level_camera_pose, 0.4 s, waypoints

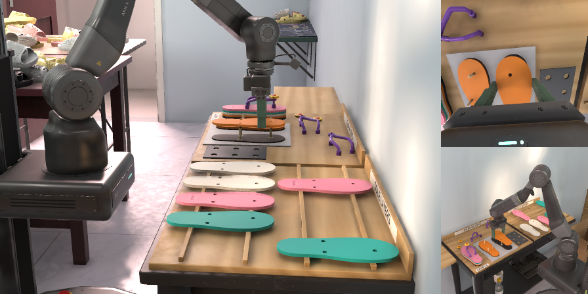R 106 391 1501, 3 100 -1, -9 -1 -100, 75. Base. Camera 459, 0 30 96, 100 1 0
R526598625503600499491499400075 B500500500

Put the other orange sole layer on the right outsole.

R526598624503600499491499400069
